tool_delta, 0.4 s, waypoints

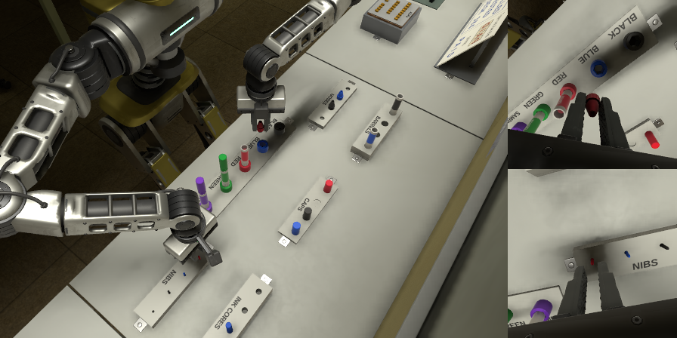R -128 842 323, 0 100 0, -61 0 -80, 16. L 17 772 632, 0 100 1, 100 0 1, 18. Base. Camera 906, 0 84 54, 100 0 0

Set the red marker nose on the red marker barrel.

R500500500 L462463496501500466497
